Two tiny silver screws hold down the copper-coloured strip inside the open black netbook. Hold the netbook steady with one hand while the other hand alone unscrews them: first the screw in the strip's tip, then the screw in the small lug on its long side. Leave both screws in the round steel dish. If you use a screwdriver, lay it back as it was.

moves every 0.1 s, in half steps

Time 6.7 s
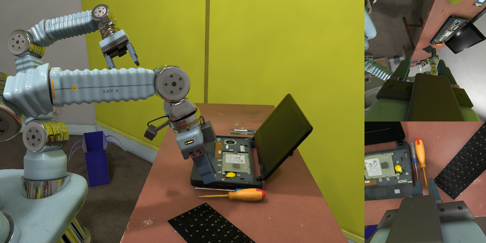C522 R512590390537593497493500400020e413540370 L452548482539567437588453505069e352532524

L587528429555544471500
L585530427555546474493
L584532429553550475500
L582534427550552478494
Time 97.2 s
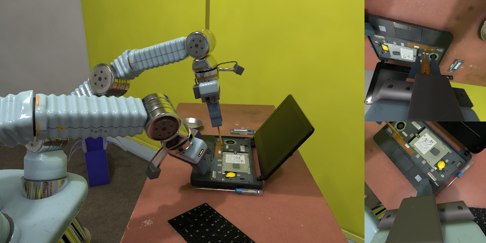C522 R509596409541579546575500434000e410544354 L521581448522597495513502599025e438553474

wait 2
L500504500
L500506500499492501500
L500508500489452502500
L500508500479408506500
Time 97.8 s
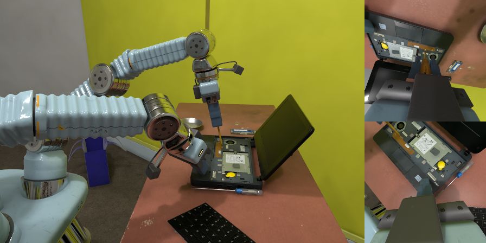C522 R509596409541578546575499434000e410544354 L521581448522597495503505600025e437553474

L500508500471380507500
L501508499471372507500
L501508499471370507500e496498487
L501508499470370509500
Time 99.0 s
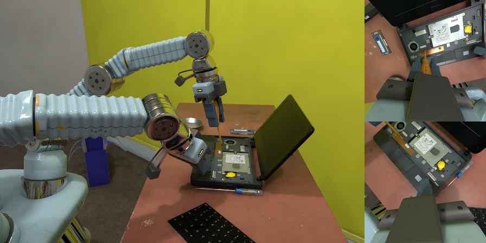C522 R509596409542578546575499434000e410544354 L521581448523597495452507413025e435551470

L501508499470370509500
L503508500470370509500
L501508499470370509500
L501508499471372507500
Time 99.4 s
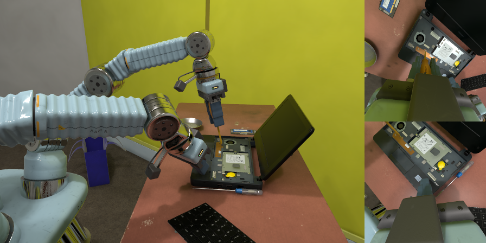C522 R509596409541578546575499434000e410544354 L521581448522597495536487408025e436552469

L500508500471372507500
L500508500470372506500
L501508501469370507500
L501508499470370509500
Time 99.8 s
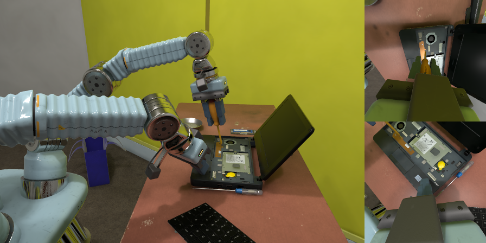C522 R509596409542578546575499434000e410544354 L521581448523597495593477472025e434551468

L503508500470370509500
L501508499471370507500
L500508500471372507500
L500508500471380507500
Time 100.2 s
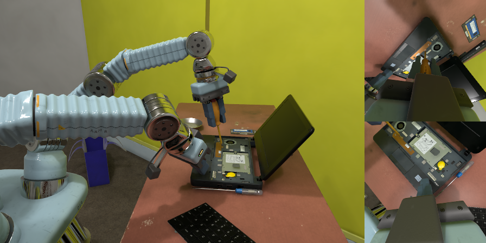C522 R509596409542578546575499434000e410544354 L521581448522597495581484557025e435552466

L500508500481418506500
L500506500493464504500
L500500500
L496492501500506500500
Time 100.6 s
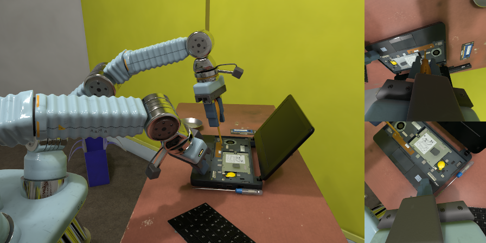C522 R509596409541578546575500434000e410544354 L521581447522597495556492583025e435553466

L496488501509548498500
L496484501520594495500
L497488503527622494500
L496490501529626493500
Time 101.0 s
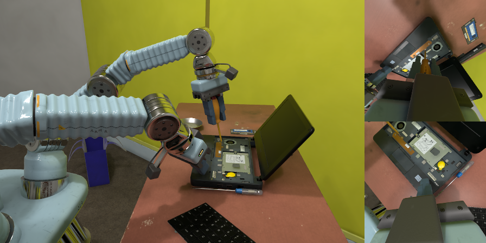C522 R509596409541579546575500434000e410544354 L521579448521598495589483543025e437555467

L494492500529626493500
L496492501529628493500
L497496503529628493500
L497496503529628493500
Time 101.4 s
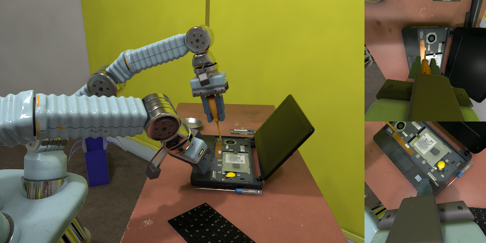C522 R509596409541579546575500434000e410544354 L520578448522597495588478457025e437554468

L497498500529628493500
L499496501529628493500
L499498501529626493500
L497498503529626493500
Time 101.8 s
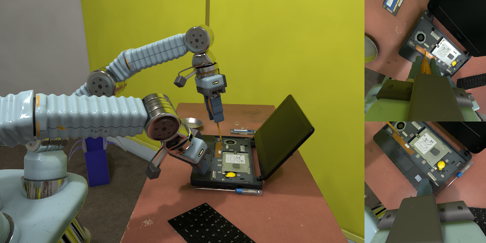C522 R509596409541579546575500434000e410544354 L520578448522597495521490403025e437553469

L496498501529626493500
L497496500529628493500
L499498501529628493500
L499498501530628494500
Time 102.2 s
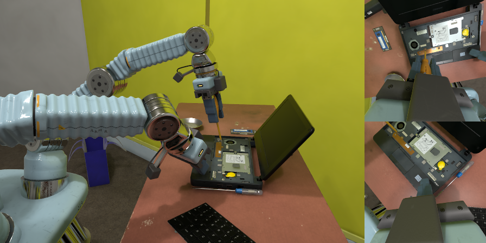C522 R509596409541579546575500434000e410544354 L520578448522597494440509421025e437553470

L499498501529628493500
L497498500529628493500
L497498503529628493500
L497498500529628493500e503506494
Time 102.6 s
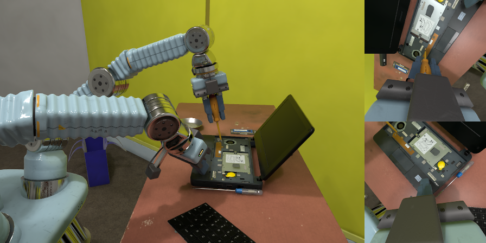C522 R509596409541579546575500434000e410544354 L520578448522597494402522499025e437554471

L497498500529626493500
L497498500529628493500
L499500501529628493500
L499502501529628493500
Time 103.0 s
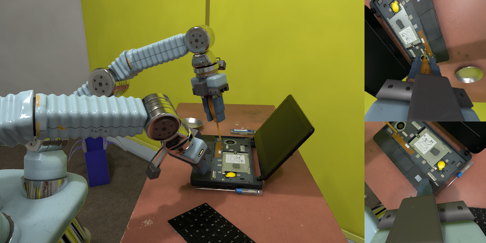C522 R509596409541579546575500434000e410544354 L520578448521598495439518577025e438554471

L500502500529628493500
L499500501526618493500
L499500501517580495500
hold
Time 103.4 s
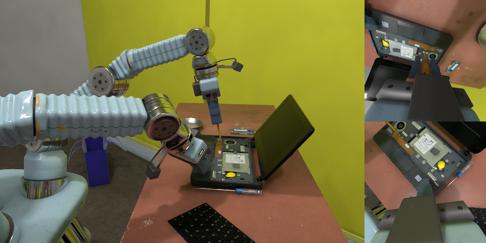C522 R509596409541579546575500434000e410544354 L520579448522597495510503599025e437553472

hold
L499498501500500500500
hold
hold
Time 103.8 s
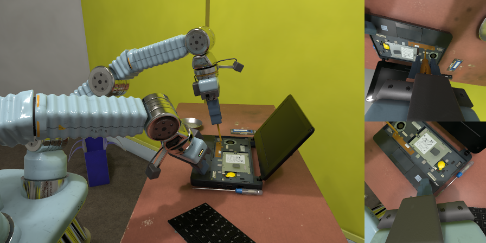C522 R509596409541579546575500434000e410544354 L521579448522598495513503599025e438554472

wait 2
L499498501
L499502501
L499504501
L499504501
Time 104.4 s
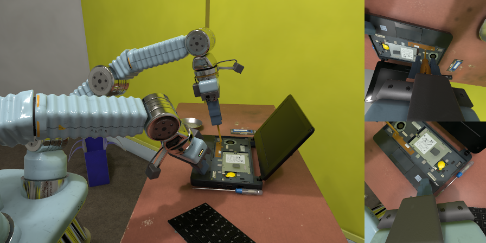C522 R509596409541579546575500434000e410544354 L521580448521598495512503599025e437553472

hold
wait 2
L499498501
L499500501
L499504501
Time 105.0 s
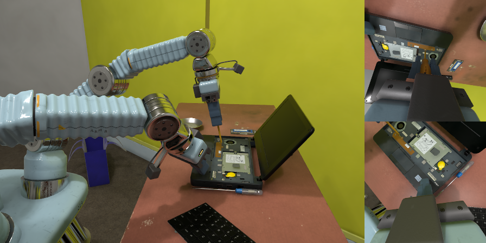C522 R509596409541579546575500434000e410544354 L521580448522598495512503599025e437553472

L500504500
hold
hold
L499500501
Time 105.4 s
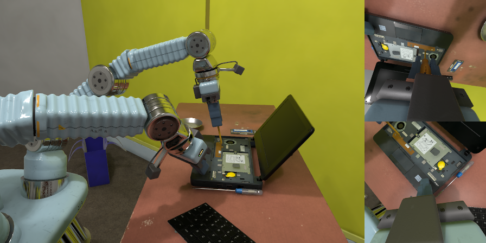C522 R509596409541579546575500434000e410544354 L521581448522598495512503599025e437553472

hold
hold
L499502501
L500504500499492501500
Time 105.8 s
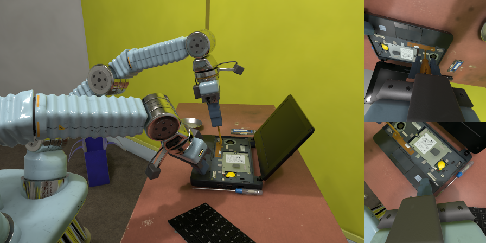C522 R509596409541578546575500434000e410544354 L521581448522597495512503599025e437553473

L500506500489452502500
L500506500480406505500
L500506500473378506500
L500506500471372507500
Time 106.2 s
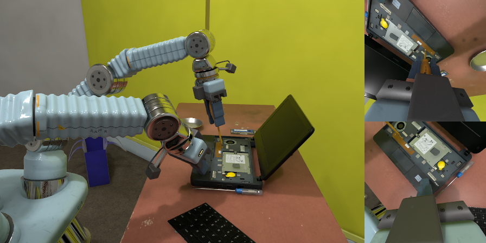C522 R509596409542578546575499434000e410544354 L521581448522597495462514592025e436552472

L500506500471370507500
L500506500470370509500
L500506500470370509500
L500506500470372509500
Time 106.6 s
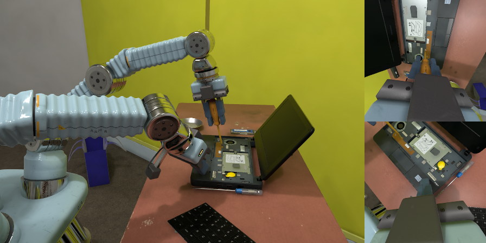C522 R509596409541578546575499434000e410544354 L521581448522597494406523526025e436551472

L500506500471370507500
L500506500471370507500
L500506500471370507500
L501506501470370509500
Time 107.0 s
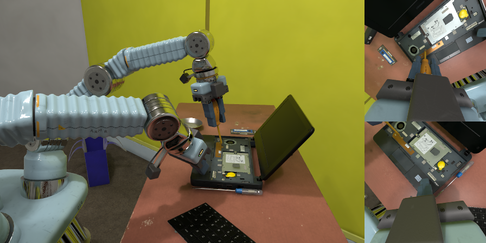C522 R509596409541578546575499434000e410544354 L521581448523597495427513433025e435551470

L500506500470372509500
L500506500471370507500
L500506500471370507500e501506483
L500506500470370509500
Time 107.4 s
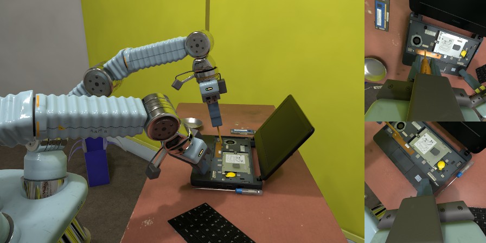C522 R509596409542578546575499434000e410544354 L521581448523597494505493400025e435551469

L500506500470370509500
L500506500473370509500
L500506500471370507500
L500506500471370507500
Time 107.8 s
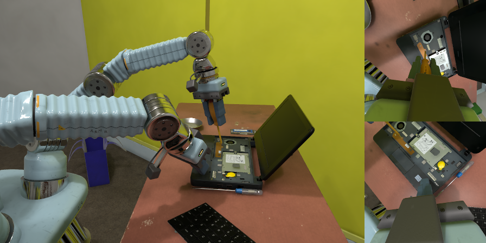C522 R509596409541578546575500434000e410544354 L521581448523597495579479443025e435552467

L501506501470370509500
L501506501470370509500
L500506500471370507500
L500506500471370507500
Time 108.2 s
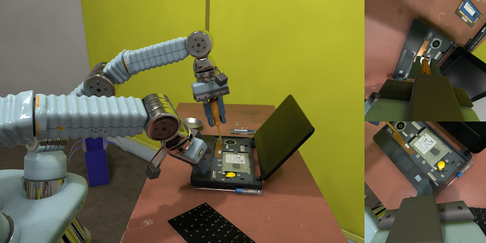C522 R509596409541578546575499434000e410544354 L521581448522597495596479518025e435553466

L500506500471370507500
L500506500473378509500
L500506500483420505500
L499504501491464502500
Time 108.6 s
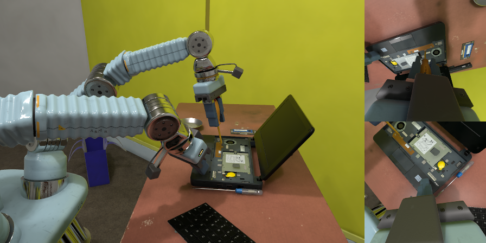C522 R509596409541578546575500434000e410544354 L521581448522597495557492582025e435553465

L499498501
L497492503501506501500
L496488501511548498500
L494486503521592494500
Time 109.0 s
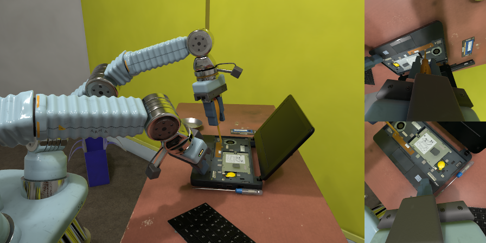C522 R509596409541579546575500434000e410544354 L521580448522597495570488571025e436554465

L496486501527620494500
L496488501527626494500
L496492501529628493500
L496492501529628493500
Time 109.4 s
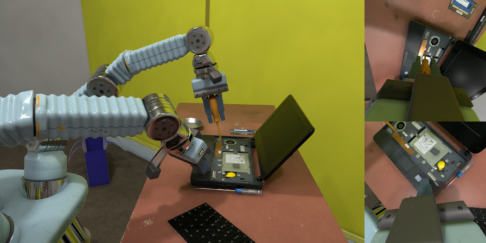C522 R509596409541579546575500434000e410544354 L520578448522597495597477491025e436554467

L497494500529626493500e504502499
L499498501530628494500
L497498500529628493500
L497498503529628493500
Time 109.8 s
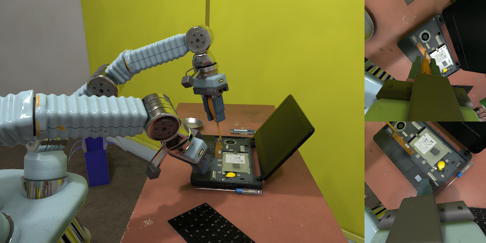C522 R509596409541579546575500434000e410544354 L520578448522597495562482424025e437554467

L497498503529628493500
L499498501529628493500
L499498501529626493500
L497496500529626493500
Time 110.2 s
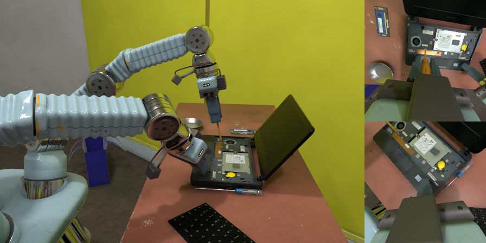C522 R509596409541579546575500434000e410544354 L520578448522597495470502405025e436553468

L497496500529628493500
L499498501530628494500
L499498501530626494500
L497498500529626493500
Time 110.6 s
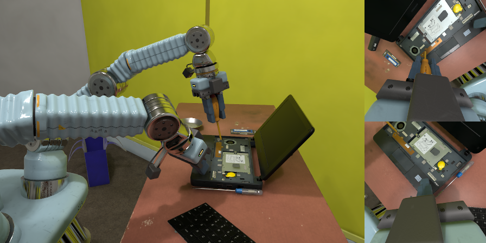C522 R509596409541579546575500434000e410544354 L520577448522597495409518463025e438555469

L497498503529628493500
L497498503529628493500
L499498501529628493500
L497498500529628493500
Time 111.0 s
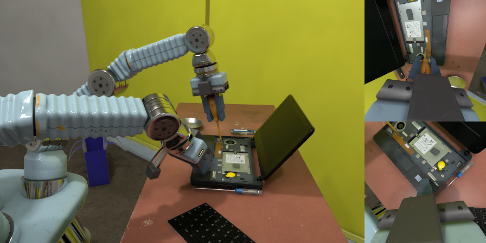C522 R509596409541579546575500434000e410544354 L520578448522597495416522549025e437554470

L497500500529626493500
L499502501529628493500
L500502503529628493500
L499502501527620494500
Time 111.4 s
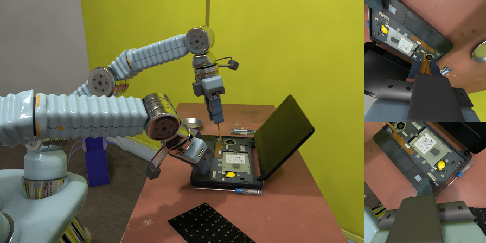C522 R509596409541579546575500434000e410544354 L521578448522597495475511596025e437554471

L497500500517578495500
L497498500507534499500
L499496501
L499498501500500500500
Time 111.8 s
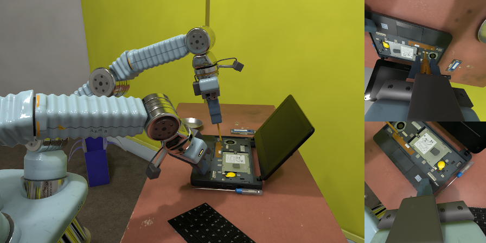C522 R509596409541579546575500434000e410544354 L521579448521598495509503600025e438554471

hold
hold
hold
L499500499
L499502499
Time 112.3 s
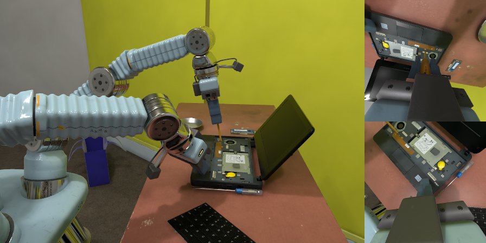C522 R509596409541579546575500434000e410544354 L521579448522598495509503600025e438554471

L500504500
L499504501e497498494
hold
hold
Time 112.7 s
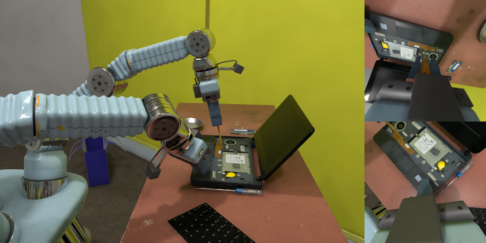C522 R509596409541579546575500434000e410544354 L521580447522598495509503600025e437553471

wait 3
L499498501
L499500501
L500502500
L500502500
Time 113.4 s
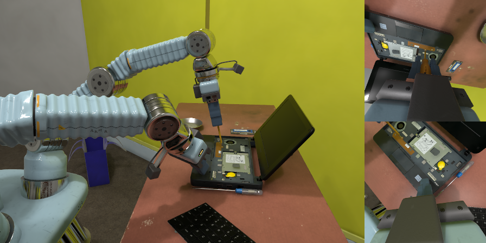C522 R509596409541579546575500434000e410544354 L521580448522598495509503600025e437553471

L499502501
hold
hold
hold
L500502500
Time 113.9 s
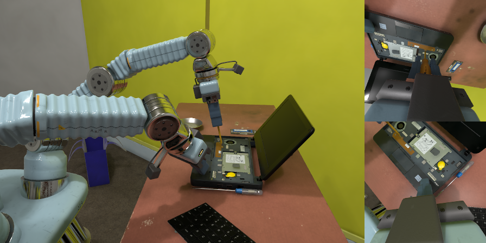C522 R509596409541579546575500434000e410544354 L521581448522597495509503600025e436553471

L500504500499492501500
L500506500489452502500
L500506500480406505500
L500506500473378506500
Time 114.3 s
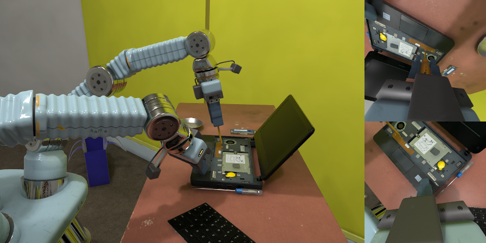C522 R509596409542578546575499434000e410544354 L521581448522597494479510597025e436552471

L500506500471372507500
L501506501471370507500
L501506501471370507500
L500506500471372507500
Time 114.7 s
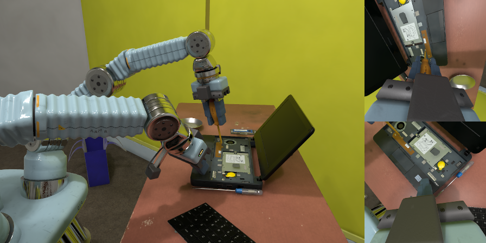C522 R509596409541578546575499434000e410544354 L521581448522597495413522544025e436552470

L500506500471370507500
L500506500470370509500
L501506501470370509500
L501506501471370507500
